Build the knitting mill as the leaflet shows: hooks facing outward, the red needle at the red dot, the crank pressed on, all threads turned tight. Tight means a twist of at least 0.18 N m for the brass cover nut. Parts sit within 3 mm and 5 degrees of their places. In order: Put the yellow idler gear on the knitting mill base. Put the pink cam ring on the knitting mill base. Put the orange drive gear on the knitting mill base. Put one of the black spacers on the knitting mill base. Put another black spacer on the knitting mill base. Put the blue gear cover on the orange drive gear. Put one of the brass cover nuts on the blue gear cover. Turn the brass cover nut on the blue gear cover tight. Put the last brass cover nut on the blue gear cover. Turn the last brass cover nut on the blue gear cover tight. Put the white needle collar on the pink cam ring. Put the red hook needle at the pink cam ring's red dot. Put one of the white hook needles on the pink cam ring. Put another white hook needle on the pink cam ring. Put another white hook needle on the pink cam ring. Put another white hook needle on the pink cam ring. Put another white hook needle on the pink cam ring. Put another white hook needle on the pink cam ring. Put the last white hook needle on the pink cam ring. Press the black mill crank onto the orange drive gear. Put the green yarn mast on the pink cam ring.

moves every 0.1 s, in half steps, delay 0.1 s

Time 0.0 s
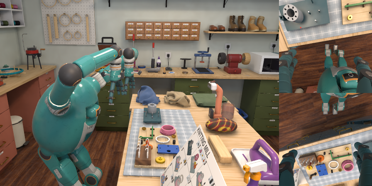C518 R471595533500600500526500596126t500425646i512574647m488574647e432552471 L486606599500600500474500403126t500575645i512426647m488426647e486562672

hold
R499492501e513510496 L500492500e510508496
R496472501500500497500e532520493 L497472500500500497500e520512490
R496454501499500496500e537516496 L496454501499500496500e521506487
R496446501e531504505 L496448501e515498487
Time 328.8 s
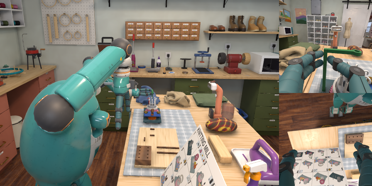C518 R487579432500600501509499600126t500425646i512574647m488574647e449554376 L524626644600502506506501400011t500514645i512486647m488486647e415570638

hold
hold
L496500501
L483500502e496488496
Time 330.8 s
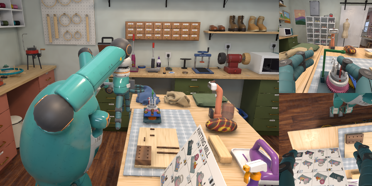C518 R487579432500600501509499600126t500425646i512574647m488574647e449554376 L508621642600503501501504400050t500534646i512467647m488467647e414554632

L541530509504508502500t500495500i500505500m500505500
L537520505503506500500t500492500i500508500m500508500
L534508502t500496500i500503500m500503500
L533502500t500499500i500501500m500501500
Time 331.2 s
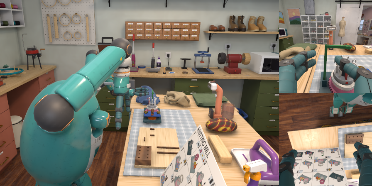C518 R487579432500600501509499600126t500425646i512574647m488574647e449554376 L516625643600503496496506400038t500527645i512473647m488473646e422559636

L531500499t500495500i500505500m500505500
L530500497t500496500i500505500m500505500
L526500499t500495500
L518500500t500499500i500501500m500501500
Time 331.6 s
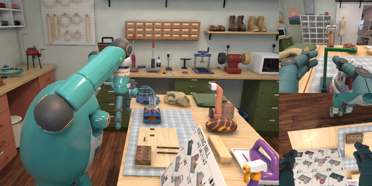C518 R487579432500600501509499600126t500425646i512574647m488574647e449554376 L523625643600503497496506400030t500524645i512477646m488476646e426560637

Lt500495499i500504499m500504499
L501500499t500499500i500501500m500501500
Lt500496499i500503499m500503499
L500500500t500497501i500504501m500504501
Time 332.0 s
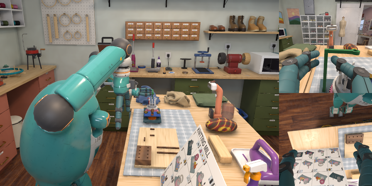C518 R487579432500600501509499600126t500425646i512574647m488574647e449554376 L524625643600503497497506400025t500521645i512479646m488478646e426561637

hold
Lt500497501
Lt500495500i500505500m500505500
Lt500494500i500506500m500506500
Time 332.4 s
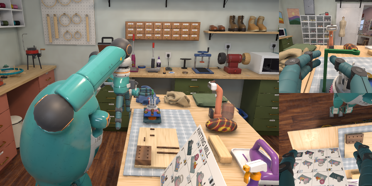C518 R487579432500600501509499600126t500425646i512574647m488574647e449554376 L524625643600503497497506400017t500517646i512483647m488482647e426561637

Lt500495500i500506500m500506500
Lt500495500i500506500m500506500
Lt500495500i500506500m500506500
Lt500495500i500506500m500506500
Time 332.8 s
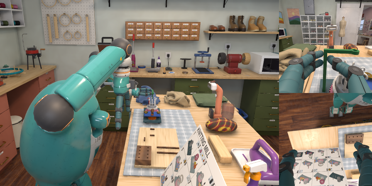C518 R487579432500600501509499600126t500425646i512574647m488574647e449554376 L524625643600503497497506400006t500511646i512489647m488489647e426561637

Lt500498499i500502499m500502499
Lt500494496i500505497m500504497
Lt500490495i500508496m500507496
Lt500488494i500509496m500509496
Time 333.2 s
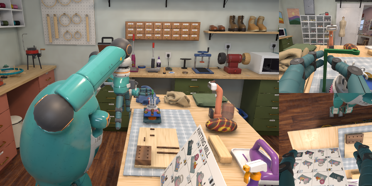C518 R487579432500600501509499600126t500425646i512574647m488574647e449554376 L524625643600503497497506400004t500511645i512490647m488490646e426561637

Lt500489495m500508497
hold
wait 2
L497500500
hold
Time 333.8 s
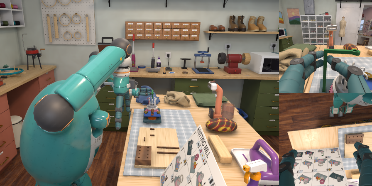C518 R487579432500600501509499600126t500425646i512574647m488574647e449554376 L524625643600503497497506400003t500510645i512490647m488490646e426561637

hold
hold
L497500500
Lt500492497i500507498m500506498
Lt500497499i500502499m500502499
